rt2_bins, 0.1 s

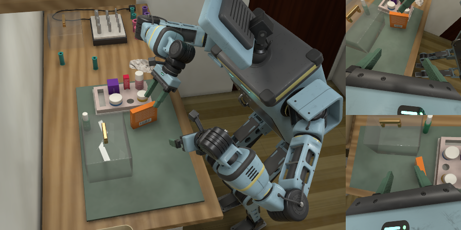R 496 -122 186, 57 3 -82, 4 -100 -1, 56. L 485 119 206, -8 -75 -66, -99 12 -2, 110. Base. Camera 996 835 1155, -38 -61 -70, -87 49 4

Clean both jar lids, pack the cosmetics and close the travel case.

0 128 128 128 128 128 128 125 128 128 128 128 128 128 0 129 118 128
